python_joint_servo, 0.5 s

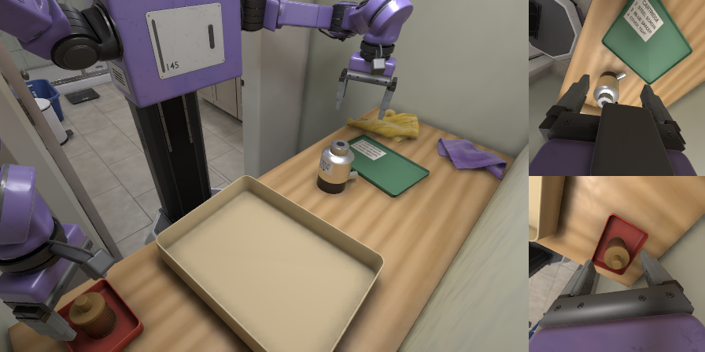R joints 147 38 -6 99 126 55 -58, 479 -438 96, 0 0 -100, 70 -71 0, 80. L joints 80 53 111 104 -44 -132 -150, 499 236 189, -1 -1 -100, 92 39 -1, 94. Torso joints 662. Camera 798 -373 511, -54 52 -66, 68 73 2
right.servo_j([2.573, 0.655, -0.097, 1.724, 2.208, 0.959, -1.010])
right.gripper.move(0.080)
left.servo_j([1.395, 0.929, 1.946, 1.808, -0.773, -2.297, -2.614])
left.gripper.move(0.094)
torso.move(0.662)

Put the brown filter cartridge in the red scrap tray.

right.servo_j([2.717, 0.612, -0.126, 1.724, 2.224, 1.114, -1.099])
left.servo_j([1.398, 0.929, 1.945, 1.807, -0.770, -2.299, -2.612])
torso.move(0.661)
